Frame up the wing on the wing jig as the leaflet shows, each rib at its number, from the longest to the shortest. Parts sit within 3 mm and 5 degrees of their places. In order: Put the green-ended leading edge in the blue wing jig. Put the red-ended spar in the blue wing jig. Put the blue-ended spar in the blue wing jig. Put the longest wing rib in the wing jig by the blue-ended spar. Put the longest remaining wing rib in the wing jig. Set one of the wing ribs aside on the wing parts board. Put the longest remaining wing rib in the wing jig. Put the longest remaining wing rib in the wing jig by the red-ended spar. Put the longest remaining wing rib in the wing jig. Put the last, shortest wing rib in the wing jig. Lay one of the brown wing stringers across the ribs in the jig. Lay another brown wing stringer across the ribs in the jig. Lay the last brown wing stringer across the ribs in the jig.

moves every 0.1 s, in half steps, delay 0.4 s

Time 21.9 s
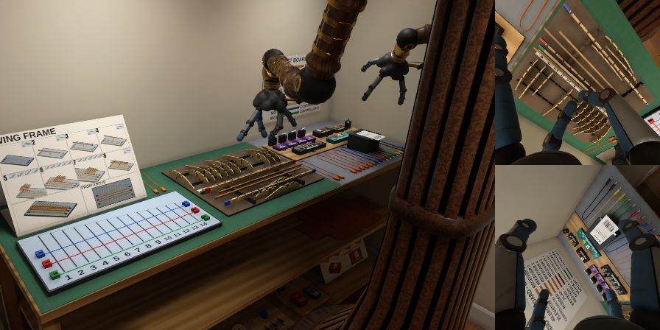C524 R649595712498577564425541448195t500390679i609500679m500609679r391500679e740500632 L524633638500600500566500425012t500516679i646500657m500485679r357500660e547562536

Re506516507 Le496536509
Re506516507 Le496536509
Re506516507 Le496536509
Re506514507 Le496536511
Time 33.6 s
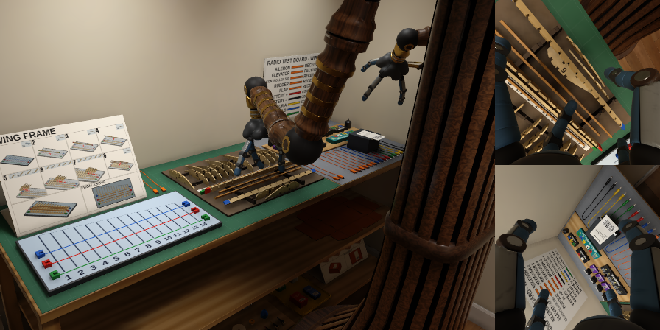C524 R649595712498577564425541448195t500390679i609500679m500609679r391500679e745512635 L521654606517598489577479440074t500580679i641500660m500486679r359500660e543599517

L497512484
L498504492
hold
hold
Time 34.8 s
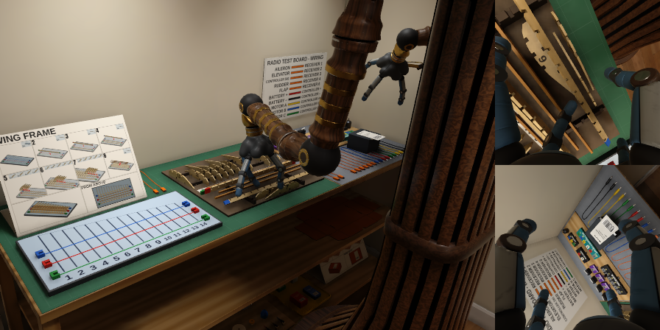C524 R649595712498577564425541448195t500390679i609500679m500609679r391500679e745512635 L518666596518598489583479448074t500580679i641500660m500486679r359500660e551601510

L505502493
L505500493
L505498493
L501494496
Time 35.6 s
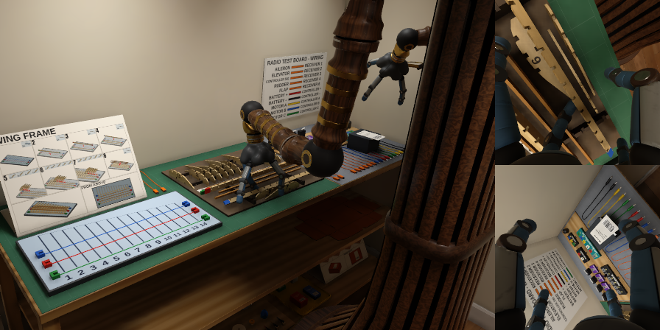C524 R649595712498577564425541448195t500390679i609500679m500609679r391500679e745512635 L519670595518598489583479448074t500580679i641500660m500486679r359500660e553601509

L505504493
L503508495
L501508496
L501504496m499500500
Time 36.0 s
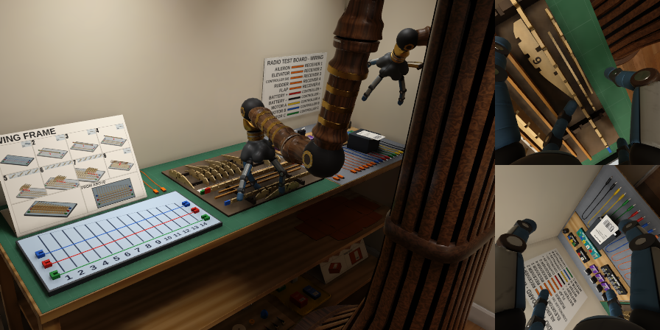C524 R649595712498577564425541448195t500390679i609500679m500609679r391500679e745512635 L520668594517598489583479448074t500580679i641500660m500486679r359500660e554601509

hold
hold
L497498503m498500500
L493496508m498501499
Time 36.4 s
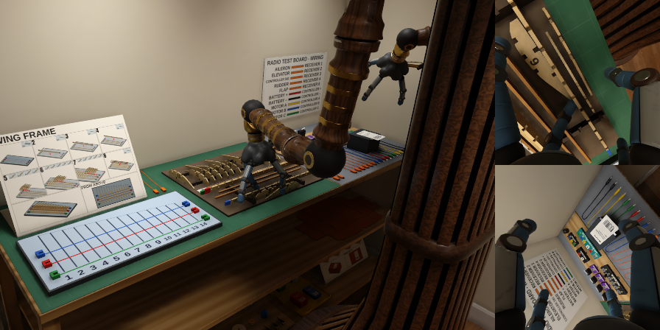C524 R649595712498577564425541448195t500390679i609500679m500609679r391500679e745512635 L520669594518598489583479448075t500580679i641500660m500485679r359500660e554601508

L492484510
L490470508m501500500
L490448508
L492438508
L495456503
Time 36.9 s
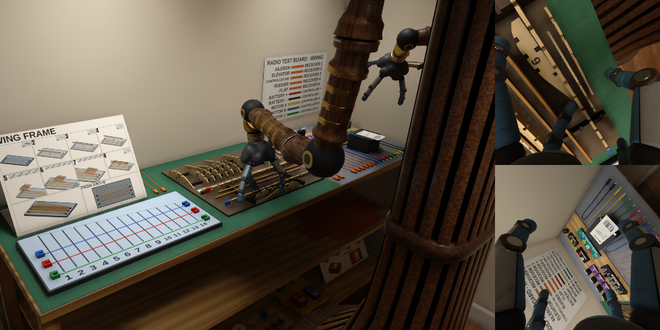C524 R649595712498577564425541448195t500390679i609500679m500609679r391500679e745512635 L520669595518598489583479448074t500580679i641500660m499485679r359500660e552601510

hold
hold
L500500498
hold
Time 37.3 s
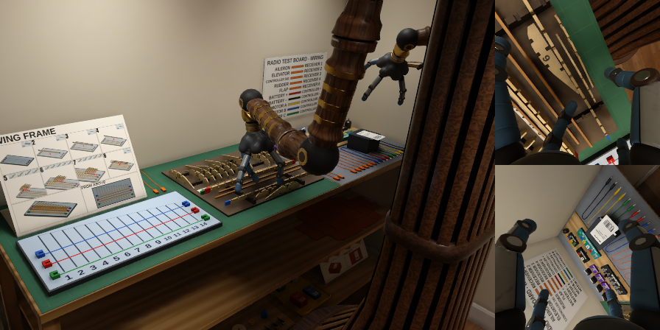C524 R649595712498577564425541448195t500390679i609500679m500609679r391500679e745512635 L517658598517598489583480448075t500580679i641500660m500485679r359500660e549601511

hold
L501498506t500494500i505500497r495500497
L503498516t500488500
L505498523500502502500t500488500i504500498
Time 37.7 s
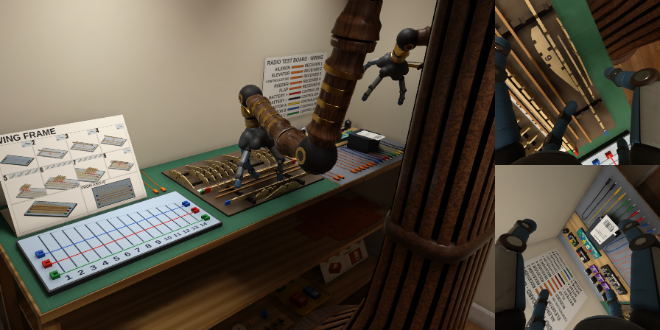C524 R649595712498577564425541448195t500390679i609500679m500609679r391500679e745512635 L517657598518598489583479448075t500580679i641500660m500485679r359500660e549601512

L506498529502504502500t500488500
L508496537505506503500t500488500
L510494545507508505500t500488500
L512494557508514508500t500488500
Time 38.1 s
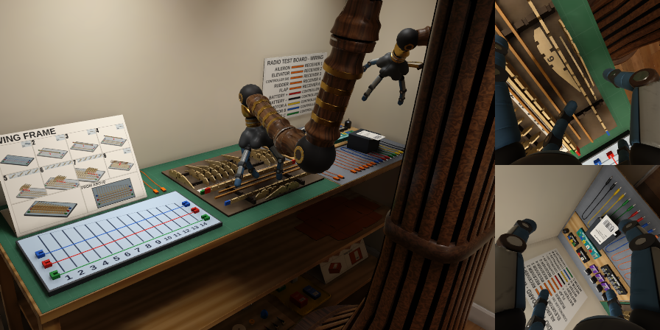C524 R649595712498577564425541448195t500390679i609500679m500609679r391500679e745512635 L518657600517598489583479448066t500571679i646500657m500485679r355500657e547600514

L517494566511518512500t500488500e472488531
L517494568513520512500t500488500
L514496564512520510500t500487500
L513498561510518510500t500487500
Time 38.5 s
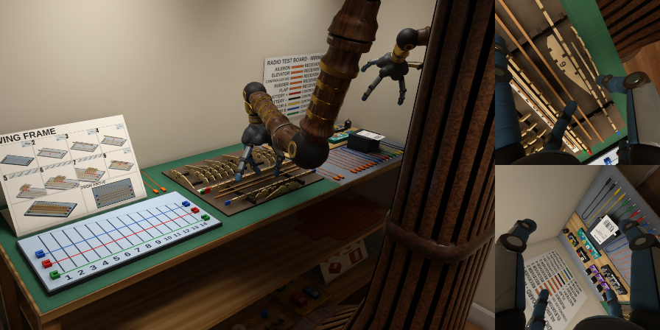C524 R649595712498577564425541448195t500390679i609500679m500609679r391500679e745512635 L520656610514599491580484443052t500557679i646500657m500485679r354500657e543598519

L512500555508516510500t500487500
L509506539506510507500t500487500
L505512523t500487500
L503514514t500487500
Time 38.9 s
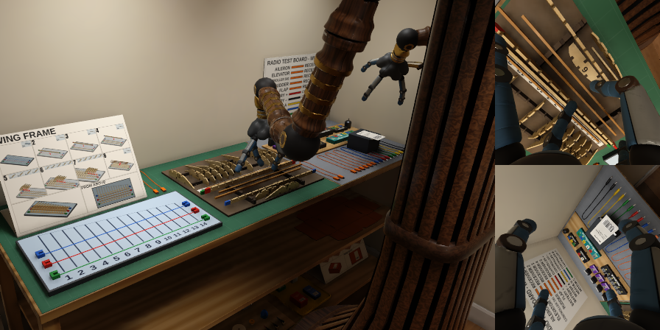C524 R649595712498577564425541448195t500390679i609500679m500609679r391500679e745512635 L523656625504600497571495430036t500541679i646500657m500485679r354500657e537596526

L502512508t500490500m500501500
L500510502502502500500t500493496i497500502m500512494r502500502
L500506498t500497499i500500501m501500500r499500500
L501504496502500500500t500496498m500504498r500500501
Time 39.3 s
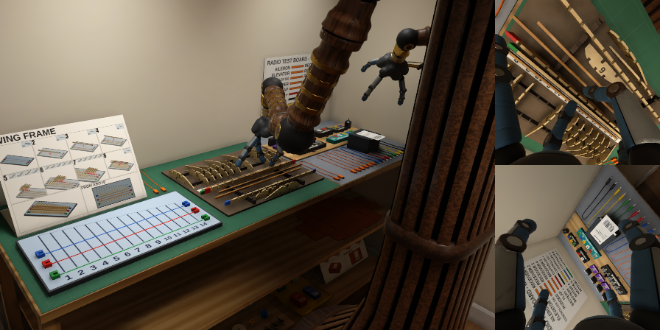C524 R649595712498577564425541448195t500390679i609500679m500609679r391500679e745512635 L524658634500600499567500426020t500525679i646500657m500485679r354500657e535594531

Lt500490496i496500503m500510494r506500505
Lt500501501i501500499m500496502r501500500
Lt500501501i501500500m500499501r499500499
Lt500504503i503500498m500492504r495500496
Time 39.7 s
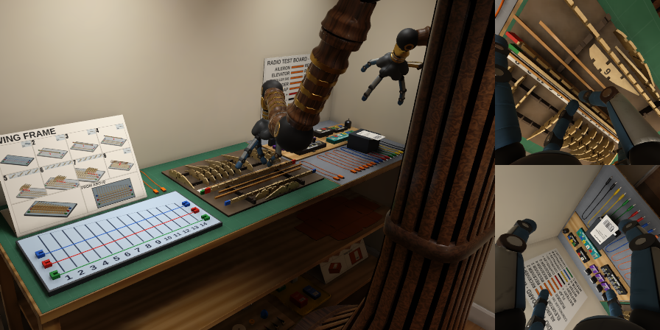C524 R649595712498577564425541448195t500390679i609500679m500609679r391500679e745512635 L525660635500600500567500425006t500516677i645500658m500490677r354500657e536594531

Lm500495502r495500496
Lt500502501m500494502r495500496
hold
hold
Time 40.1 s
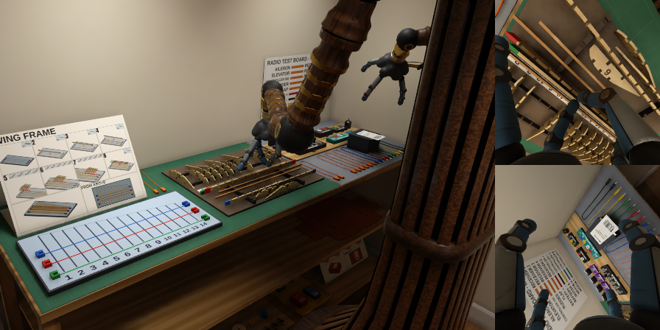C524 R649595712498577564425541448195t500390679i609500679m500609679r391500679e745512635 L525660635500600500567500426005t500514678i646500658m500490677r359500662e536594531

hold
hold
hold
L500514498
